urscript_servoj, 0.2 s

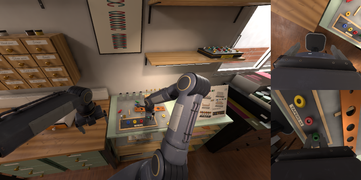R joints 31 27 11 113 -40 39 -41, 387 -350 55, 0 -1 -100, 77 -64 0, 26. L joints -39 23 -1 97 -16 74 44, 377 20 275, 0 0 -100, 0 -100 0, 110. Torso joints 533. Base. Camera 47 -42 738, 68 -37 -63, -48 -88 0
servoj([0.5382, 0.4706, 0.1875, 1.9767, -0.6896, 0.6886, -0.7200]) # right
rq_move(195) # right
servoj([-0.6852, 0.3965, -0.0192, 1.6865, -0.2767, 1.2916, 0.7748]) # left
rq_move(0) # left
set_torso([0.533])
set_base([0.000, 0.000, 0.0000])

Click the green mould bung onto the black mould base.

servoj([0.5349, 0.4792, 0.1832, 1.9761, -0.6953, 0.6818, -0.7129]) # right
rq_move(219) # right
set_base([0.000, 0.000, 0.0004])
